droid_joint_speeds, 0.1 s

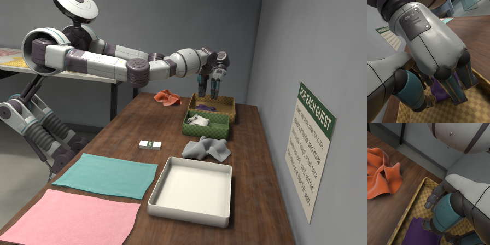R joints 118 2 -69 54 88 -83 -41, 868 169 888, 0 -22 -98, 0 98 -22, 25, tips 21 35 153, 30 80 154, 6 81 155. L joints 110 24 -48 45 101 -91 -72, 946 167 887, 0 -20 -98, -1 98 -20, 25, tips 21 -35 153, 30 -81 154, 6 -80 154. Torso joints 291. Base. Camera 1015 -1830 1402, -11 94 -33, 98 15 9

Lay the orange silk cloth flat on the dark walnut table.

[-0.04, 0.30, 0.00, 0.43, 0.13, 0.21, 0.30, 0.67, 0.000, -0.033, 0.000, 0.000, 0.033, 0.000, 0.000, 0.038, 0.000, 0.05, 0.13, -0.07, 0.20, -0.14, 0.01, 0.33, 0.68, 0.000, 0.036, 0.000, 0.000, -0.037, 0.000, 0.000, -0.037, 0.000, 0.004, 0.000, 0.000, 0.00]
